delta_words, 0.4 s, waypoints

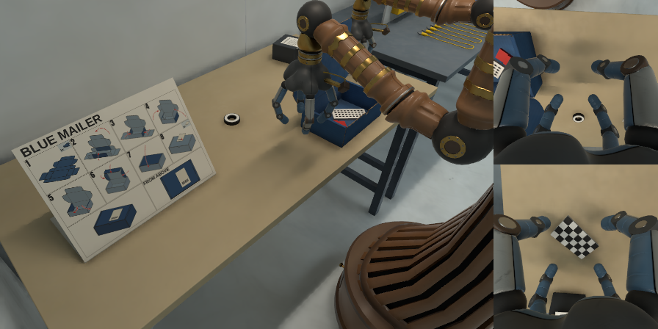R 424 696 1386, 0 100 0, -94 0 -33, 120, tips 0 -70 179, 70 0 179, 0 69 179, -70 0 179. L 158 603 854, 1 100 1, 2 1 -100, 81, tips 0 50 179, 51 0 179, 0 -50 179, -50 0 179. Base. Camera 748, -1 68 74, 100 1 0

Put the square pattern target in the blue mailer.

R down 12 tipaway 0 open 1t500500500i500500500m500500500r500500500 L left 83 down 12 away 26 tipaway 0 close 1t500500500i500500500m500500500r500500500 B500500500
